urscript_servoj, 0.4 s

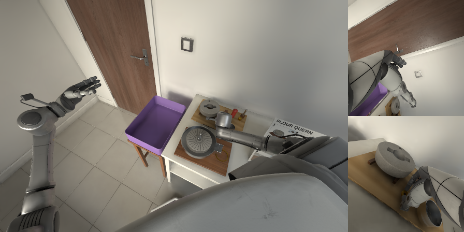R joints 2 51 -39 87 -1 -57 98, 504 -540 18, 4 -5 -100, 67 -74 6, 7, tips 17 34 122, 19 66 124, 7 48 71, -11 45 63. L joints 24 19 -2 85 -87 50 -136, 676 95 445, 0 -99 17, -96 5 29, 104, tips 9 10 133, 25 -112 135, 7 -113 135, -11 -113 131. Torso joints 924. Camera 124 -32 815, 56 -25 -79, -41 -91 0
servoj([0.0391, 0.8915, -0.6802, 1.5156, -0.0256, -0.9944, 1.7121]) # right
rq_move(238) # right
set_thumb([0.017, 0.034, 0.122]) # right
set_index([0.019, 0.066, 0.124]) # right
set_middle([0.007, 0.048, 0.071]) # right
set_ring([-0.011, 0.045, 0.063]) # right
servoj([0.4206, 0.3373, -0.0382, 1.4862, -1.5151, 0.8800, -2.3714]) # left
rq_move(0) # left
set_thumb([0.009, 0.010, 0.133]) # left
set_index([0.025, -0.112, 0.135]) # left
set_middle([0.007, -0.113, 0.135]) # left
set_ring([-0.011, -0.113, 0.131]) # left
set_torso([0.924])

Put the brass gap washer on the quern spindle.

servoj([0.0121, 0.9569, -0.6692, 1.6272, 0.0035, -0.9985, 1.6625]) # right
rq_move(255) # right
set_thumb([0.018, 0.040, 0.120]) # right
set_index([0.020, 0.060, 0.122]) # right
set_middle([0.007, 0.048, 0.069]) # right
set_ring([-0.011, 0.046, 0.061]) # right
servoj([0.4196, 0.3376, -0.0381, 1.4877, -1.5153, 0.8799, -2.3710]) # left
